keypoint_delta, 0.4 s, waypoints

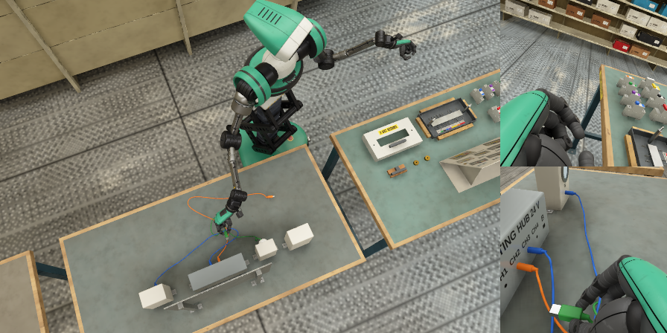R -137 1872 392, 15 84 -52, -97 1 -26, 2, tips 15 35 124, 16 60 126, 6 45 63, -10 43 56, -22 42 51. L 850 1694 1294, 58 57 -57, -71 2 -70, 6, tips 18 -32 106, 18 -62 108, 6 -43 74, -10 -40 66, -22 -39 60. Base. Camera 1948, -1 93 37, 100 1 0

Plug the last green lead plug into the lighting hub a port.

R510527503490489479500485479t501513496i502488496m500500500r500500500l500500500 L500500500497500496503500503t500500500i500500500m500500499r500500500l501500500 B500500500
